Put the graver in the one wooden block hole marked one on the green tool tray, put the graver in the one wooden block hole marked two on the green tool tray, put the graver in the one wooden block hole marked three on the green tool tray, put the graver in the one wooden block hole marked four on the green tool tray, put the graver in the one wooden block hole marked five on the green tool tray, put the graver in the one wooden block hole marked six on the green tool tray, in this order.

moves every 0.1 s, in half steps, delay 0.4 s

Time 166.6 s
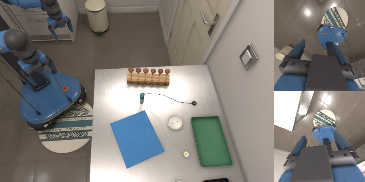C561 R398674364500600500428500431094e325640385 L395694453500600500428500431094e325654486

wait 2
B500503498
B499506496
B499508495
B499510494
B498514492
B498517490
B498518488
R502500501 B498520486
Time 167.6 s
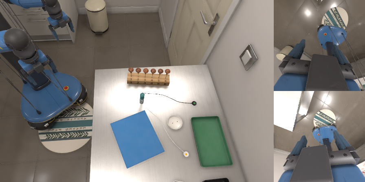C561 R399674365500600500427500431094e326640386 L396694453500600500427500431094e327654488

B498522485
B498525484
B497528483
B496531481
B496533480
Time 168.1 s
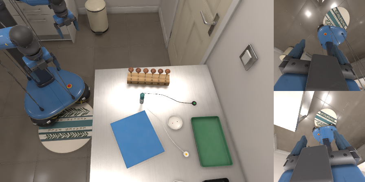C561 R402674369500600500424500435094e329640392 L404694457500600500424500435094e335654494

B496535479
B496537477
B496539476
B495541475
B495542473
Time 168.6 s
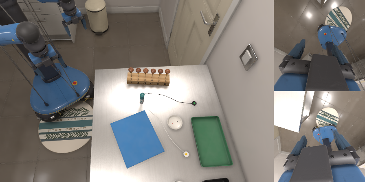C561 R406674374500600500420500441094e336640402 L415694462500600500420500441094e348654503

B496544472
B496546472
L501500498 B495547471
B495548470
B495550469
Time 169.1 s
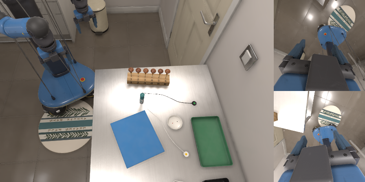C561 R413674380500600500414500449094e345640416 L430694467500600500414500449094e367654515

B495551468
B495552467
B495553467
B495553467
B495554466
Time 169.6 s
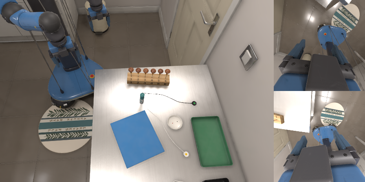C561 R422674388500600500409500459094e359640430 L449694472500600500409500459094e392654526

B495555466
B495555466
B495555465
B494556465
B494556465
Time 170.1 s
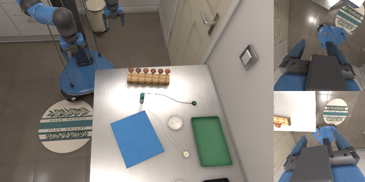C561 R433674394500600500404500471094e376640444 L471694474500600500404500471094e421654535

B495555465
B495555465
B494555466
B494555466
B495554466
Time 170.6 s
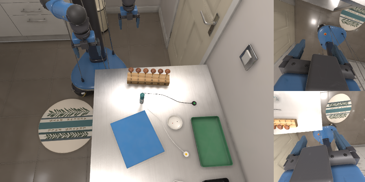C561 R446674399500600500401500485094e395640457 L494694473500600500401500485094e453654541

B495553467
B495553467
B495552468
B495550468
B495549469
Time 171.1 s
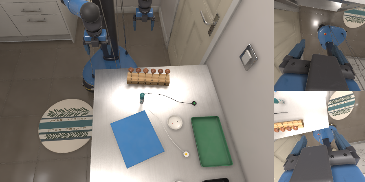C561 R458674403500600500400500498094e416640466 L516694470500600500400500498094e484654542

B495548470
B495546471
B496545472
B496543473
B496541474
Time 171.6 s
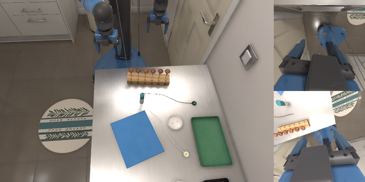C561 R470674404500600500401500510094e436640473 L535694464500600500401500510094e513654539

B496540475
B496538476
B496536478
B496533479
B496531480
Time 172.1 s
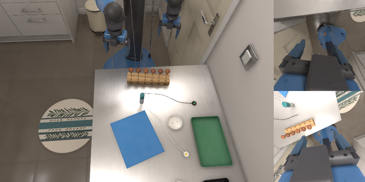C561 R480674404500600500402500521094e454640476 L552694456500600500402500521094e538654534

B497529482
B497527483
B497525485
B497523486
B498520488
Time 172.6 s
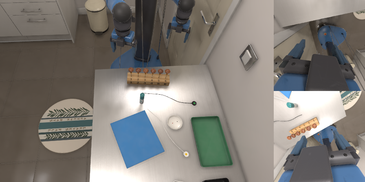C561 R488674404500600500404500529094e469640477 L564694450500600500404500529094e557654528

B498517489
B498514491
B498512492
B499510494
B500507496
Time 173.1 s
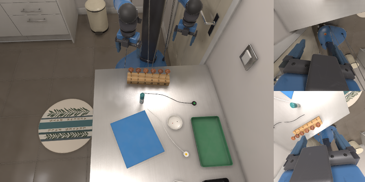C561 R494674403500600500406500533094e479640477 L571694445500600500406500533094e570654523

B500504498
hold
hold
hold
R486498498494502499500 L496498480496502498462
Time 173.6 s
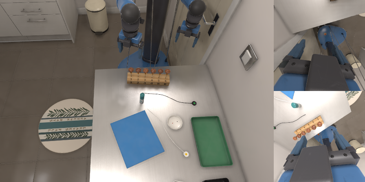C561 R496674402500600500407500536094e483640477 L575694442500600500407500536094e576654520

R472500493489506499500 L496498458492506498500
R457502493494510499500 L492498443486512496500
R444500491498512499500 L486496436481516493500
R439498493498514499500 L478492434475518492500
R437500497500514500500 L474490433473520492500
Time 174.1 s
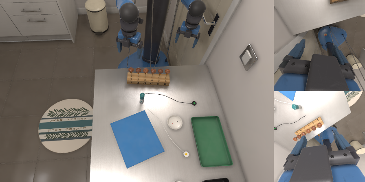C561 R494673402500600497407502537094e483641478 L574694439501600498407501537094e576655519

R437500501500514500500 L470490433471522491500
R439498502500514500500 L466490431471522491500
R439498502500514500500 L463488429471522491500
R439500502499514502500 L461488428471524491500
R439500502499512502500 L458486429472524489500
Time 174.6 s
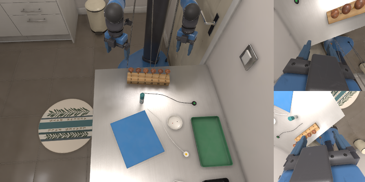C561 R478674400501600495412503548094e477642479 L569692421506597477415517550056e578657511

R440500505500512500500 L456484430473522487500
R438500508500514500500 L451484430475522488500
R439500511502514501500 L448484427476524486500
R439500511502514501500 L445482425475524484500
R441500512500514500500 L440482425477524483500
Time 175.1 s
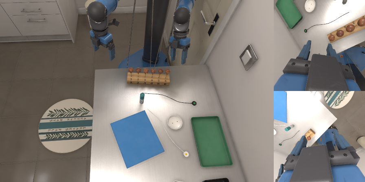C561 R461674401500600494419503559094e470642479 L558689401507587451431540560056e580658504

R440500514500514500500 L435480423480524482500
R441500516499512502500 L431476421481524480500
R441498516499512502500 L428474424484524477500
R442500519500514500500 L426474427488522474500
R441500521500514500500 L423470430491520473500
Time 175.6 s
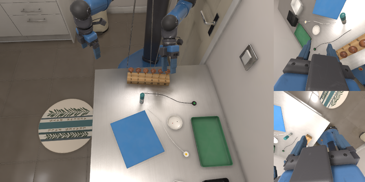C561 R445674404499600495428503570094e463642480 L543684381506573432453562562056e576659492

R443500522500514500500 L419466437495520473500
R444500524500514500500 L416460449498520472500
R443500526500514500500 L413456468501520474500
R445498527500512500500 L419450503504520473500
R447498528502512501500 L432444541507518472500
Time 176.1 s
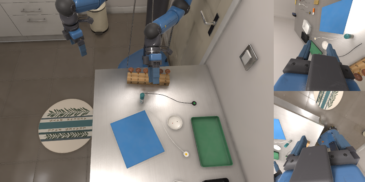C561 R428674409498600495438503578094e457642482 L522677360507562422483578561056e563656473

R448498531502514501500 L455450572509518471500
R447498532499514502500 L476458588510516469500
R449498533499514502500 L492468596511514468500
R451500532500514500500 L501474596513512468500
R461500526500510500500 L505480591515512469500
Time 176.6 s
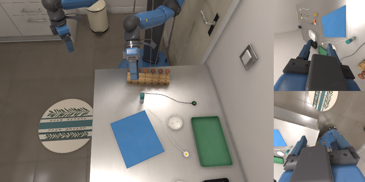C561 R413674416498600496448503586094e451642485 L501664360509563423515576564056e548649462

R472500518500506500500 L508482590515512469500
R486500511500504500500 L510484591515512469500
L510486587514510471500
R502498501 L507488579511508477500
L502492570508506484500
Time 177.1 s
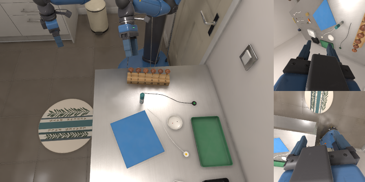C561 R400674424497600495458503591094e445642488 L499655386518568429545559567056e546651470

L496498551505504494500
L489504532503504499500
L493504514
L498502504
hold
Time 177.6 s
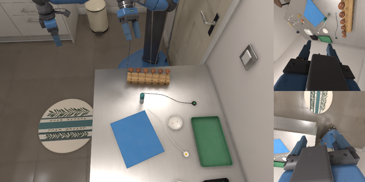C561 R399674425497600495460503591094e444642489 L500652408526570433562541567056e546652477

hold
R500500500
R500506500e500506500 L502506501e500506500
R500516500e500516500 L502516501e500516500
R500526500e500528500 L500528500e498528499
R500536500e500538500 L500538500e498536499
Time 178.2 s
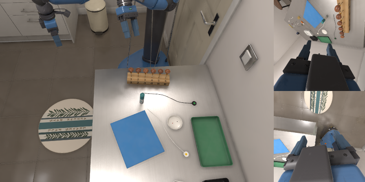C561 R399674425497600495460503591094e444642489 L498653410525570433563541566056e546653478

R500546500e502542501 L500546500e502542501
R500552500e503544504 L500550500e504542502
R500546500e502542501 L500546500e502542501
R502540501e500542500 L500540500e500540500
R502538501e500540500 L500538500e500540500
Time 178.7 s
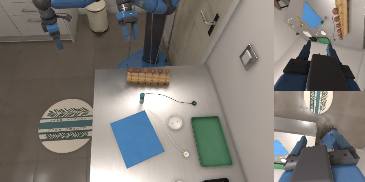C561 R399681425497600495460503591094e444648489 L498660410525570433563541567056e546658479

R500540500e500540500 L502540501e500540500
R500540500e500540500 L502542501e500540500
R500536500e500540500 L500538500e498540499
R500538500e500540500 L500536500e498540499
R500538500e500540500 L500538500e498540499
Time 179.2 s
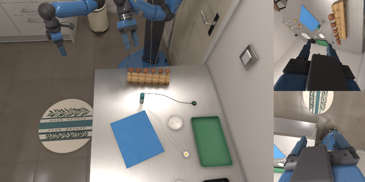C561 R399694425497600495460503591094e445660489 L498673410525570433563541566056e547670479

R499538502e500540500 L500538500e498540499
R499538502e500540500 L500540500e500540500
R500540500e500540500 L500540500e500540500
R502540501e500540500 L502538501e500540500
R502538501e500540500 L502538501e500540500
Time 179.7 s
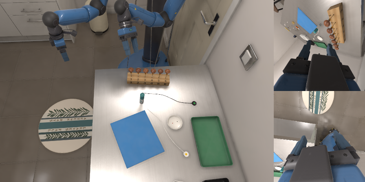C561 R399705425497600495460503591094e445671489 L498684410525570433563541566056e547681479

R500534500e501540498 L500536500e498540499
R500526500e497536496 L500526500e493536497
R500514500e499522497 L499514502e495522497
hold
hold
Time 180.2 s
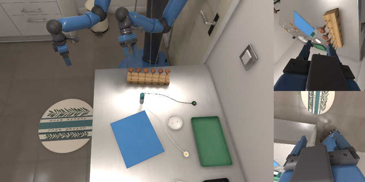C561 R399716425497600495460503591094e445682489 L498695410525570433563541566056e547692479

L502500501
hold
hold
L486508496
L476516491
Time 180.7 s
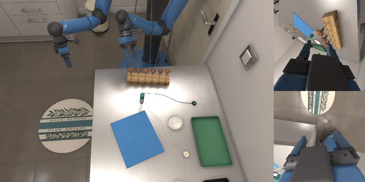C561 R399719425497600495460503591094e444687489 L498698410525570433563541566056e546697478

L482530482
L493544477
L505546476
L508540479500500500500
L507532486
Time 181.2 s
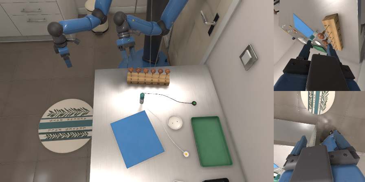C561 R399719425497600495460503591094e444687489 L495700409525570433563541566056e544697478

L505524489
L503512495
hold
L500500500
L500500500500500500460
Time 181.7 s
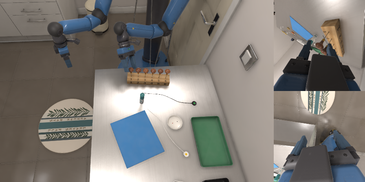C561 R399719425497600495460503591094e444687489 L496711403526570433563541567056e547698477

L500500500500500500460
L500500500500500500460
hold
L500498500500500500460
L502498501500500500465
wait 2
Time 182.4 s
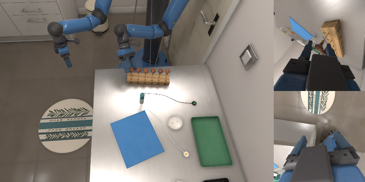C561 R399719425497600495460503591094e444687489 L496712403526570433563541567042e548698477

L499490502
L499474502
L500452500
L500436500
L513434491499494502500
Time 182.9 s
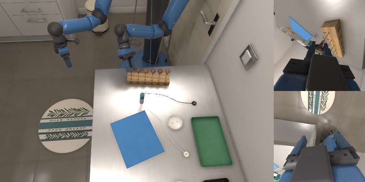C561 R399719425497600495460503591094e444687489 L496712403526570433563541567029e548698477

L537444473498486508500
L553458459498478514500
L559476455496472518500
L558488457495470520500
L558492457495472520500
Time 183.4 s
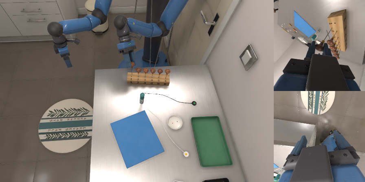C561 R399719425497600495460503591094e444687489 L498697401526570434560542568029e544696475

L555494458494472522500
L557498459492470521500
L558502457493470519500
L558504457492472521500
L555504458492472521500
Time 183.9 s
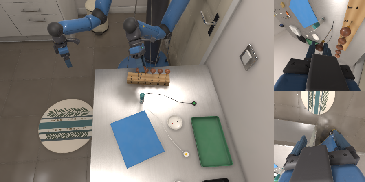C561 R399719425497600495460503591094e444687489 L514692389530573439532553579029e546695468

L557506459492472521500
L557506459492472521500
L555508458491472520500
L555508458491472520500
L557508459491472520500
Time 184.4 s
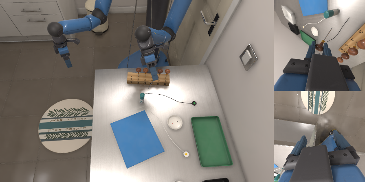C561 R399719425497600495460503591094e444687489 L530693377532575442497561579029e552695463

L556510460491472520500
L555510460491472520500
L555510460489472519500
L555512460488472521500
L555512460488472521500
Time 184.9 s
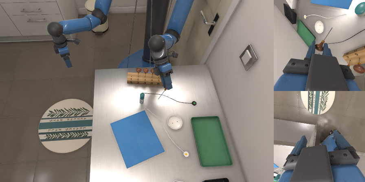C561 R399719425497600495460503591094e444687489 L546696365532577445464564568029e557695458

L555512460489472519500
L555514460488472521500
L556514462488474521500
L554514461488474521500
L554514461488472521500
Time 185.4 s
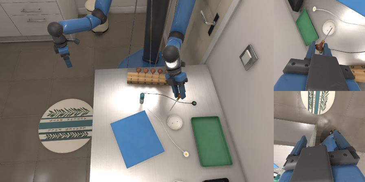C561 R399719425497600495460503591094e444687489 L562699353532578446436560548029e563694452

L554516461488472521500
L554516461488474521500
L553516463488474521500
L553518463488474521500
L551518462486474520500
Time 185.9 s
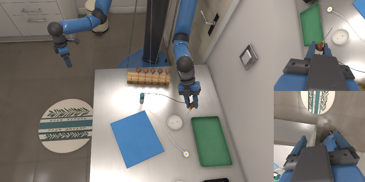C561 R399719425497600495460503591094e444687489 L577704342531578445415549521029e569691447

L551520462486474520500
L551522462485474522500
L551522462487474523500
L550522464488476521500
L549522468488478521500
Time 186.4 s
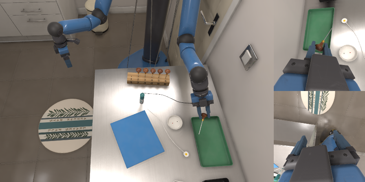C561 R399719425497600495460503591094e444687489 L590709332529577444406533496029e575688441

L546524469487478518500
L543526470490482515500
L537526473493486510500
L530522479495492506500
L518516486498496504500
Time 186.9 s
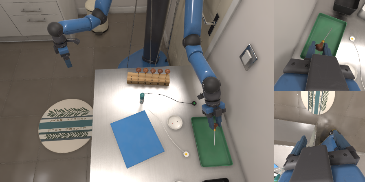C561 R399719425497600495460503591094e444687489 L606716321527576441406509468029e581683435

L507506494
L502500501
hold
hold
L495504491500502500500
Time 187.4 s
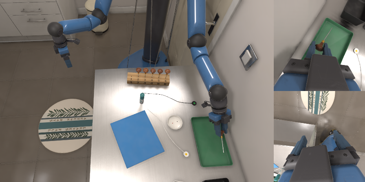C561 R399719425497600495460503591094e444687489 L614722315527576440409500458029e585678429

L490512484498504499500
L491524487
L496536494500502500500
L499536497
L500530500
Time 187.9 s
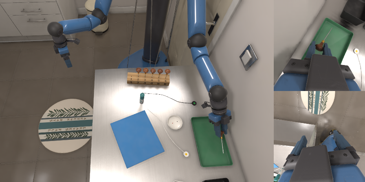C561 R399719425497600495460503591094e444687489 L613723314527575440409500459029e585677429

L499524502
L499518502500500500510
hold
L500502500
hold
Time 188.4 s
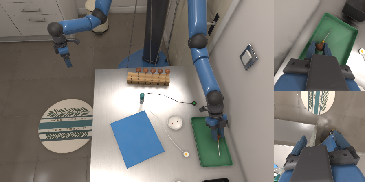C561 R399719425497600495460503591094e444687489 L613732312526575439408500461029e585674426

hold
hold
L500496500
L500480500
L498462504
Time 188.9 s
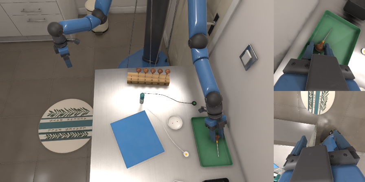C561 R399719425497600495460503591094e444687489 L612733312526575439408500461039e585674426

L487450514500506496500
L474444523501512489500
L463450531504518482500
L456458537505522476518
L454466540506524474500
L454470540506526474500
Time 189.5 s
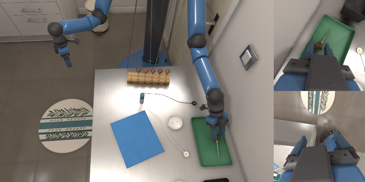C561 R399719425497600495460503591094e444687489 L611726314526575439407501462039e585677429

L452472539506526474500
L452474541506526474500
L451474543506526474500
L451476543506524474500
L449478542506524474500
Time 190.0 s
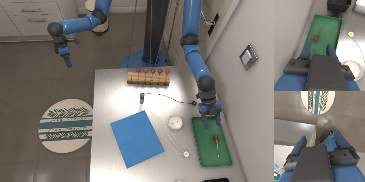C561 R399719425497600495460503591094e444687489 L600715324529572436404523483057e578687440

L448480544506526474500
L450480545508526473500
L447480546508524473500
L447480546508524475500
L449482547508524475500
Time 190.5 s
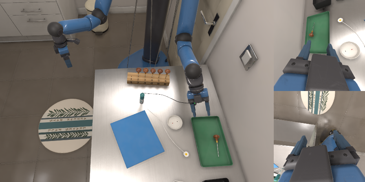C561 R399719425497600495460503591094e444687489 L586708336530568433412546507057e573694451

L448484544510524474500
L448486544510526474500
L447486546509526476500
L446486548511524477500
L447488546511524477500
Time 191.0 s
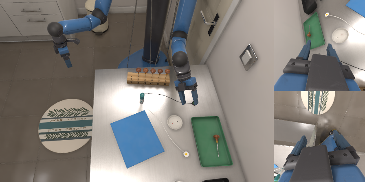C561 R399719425497600495460503591094e444687489 L571702349530565430431565531057e569698460

L447488546511524477500
L447488546512524475500
L449490547512524475500
L448492548511524477500
L446492548513526477500
